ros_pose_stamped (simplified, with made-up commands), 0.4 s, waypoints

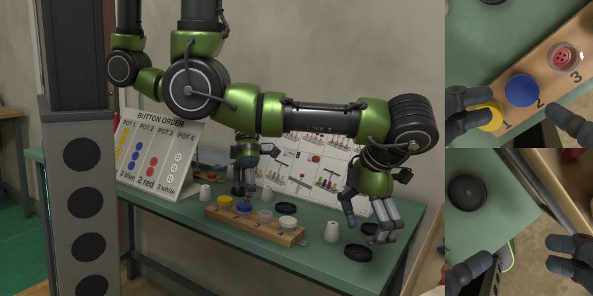R 341 -365 95, -1 -5 -100, -17 -98 5, 49, tips 0 -34 130, 12 33 132, -12 33 132. L 265 -58 67, 2 5 -100, -34 -94 -5, 48, tips 0 33 130, 12 -32 131, -12 -32 131. Base. Camera -186 -779 429, 45 85 -27, 89 -46 3
right_pose: {position: {x: 0.3411, y: -0.3648, z: 0.0947}, orientation: {x: 0.996, y: -0.085, z: -0.003, w: 0.023}}
right_gripper: {position: 0.0490}
right_thumb: {thumb_x: 0.0000, thumb_y: -0.0335, thumb_z: 0.1300}
right_index: {index_x: 0.0115, index_y: 0.0326, index_z: 0.1316}
right_middle: {middle_x: -0.0115, middle_y: 0.0327, middle_z: 0.1316}
left_pose: {position: {x: 0.2651, y: -0.0578, z: 0.0668}, orientation: {x: -0.985, y: 0.171, z: -0.004, w: 0.024}}
left_gripper: {position: 0.0482}
left_thumb: {thumb_x: 0.0000, thumb_y: 0.0331, thumb_z: 0.1301}
left_index: {index_x: 0.0115, index_y: -0.0323, index_z: 0.1315}
left_middle: {middle_x: -0.0115, middle_y: -0.0321, middle_z: 0.1309}
base: {forward: 0.0000, left: 0.0000, turn_left: 0.000}

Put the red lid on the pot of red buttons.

right_pose: {position: {x: 0.3408, y: -0.3645, z: 0.0948}, orientation: {x: 0.996, y: -0.085, z: -0.002, w: 0.024}}
right_gripper: {position: 0.0497}
right_thumb: {thumb_x: 0.0000, thumb_y: -0.0340, thumb_z: 0.1301}
right_index: {index_x: 0.0115, index_y: 0.0328, index_z: 0.1317}
right_middle: {middle_x: -0.0115, middle_y: 0.0329, middle_z: 0.1316}
left_pose: {position: {x: 0.2993, y: 0.0380, z: 0.0881}, orientation: {x: -0.998, y: -0.059, z: 0.012, w: 0.025}}
left_gripper: {position: 0.0424}
left_thumb: {thumb_x: 0.0000, thumb_y: 0.0304, thumb_z: 0.1296}
left_index: {index_x: 0.0115, index_y: -0.0303, index_z: 0.1310}
left_middle: {middle_x: -0.0115, middle_y: -0.0295, middle_z: 0.1305}
base: {forward: 0.0001, left: 0.0000, turn_left: 0.000}
